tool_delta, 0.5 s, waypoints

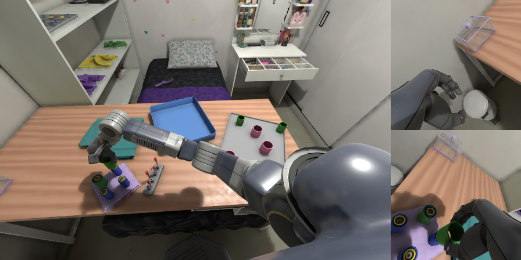R -346 535 312, 1 100 0, -99 1 16, 34, tips 16 21 125, 24 71 125, 6 70 125, -10 43 56, -22 42 51. L -579 500 -19, 0 100 0, 98 0 -19, 29, tips 14 -25 124, 24 -69 125, 6 -69 125, -10 -40 66, -21 -39 60. Base. Head -26 49. Camera 665, 0 75 66, 100 0 0

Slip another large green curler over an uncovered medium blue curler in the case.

R500501506499500500485t501511498i500495499m500496499r500499500l501500500 L501501500500500500499t500500500m500500500r500500500l500500500 B500500500
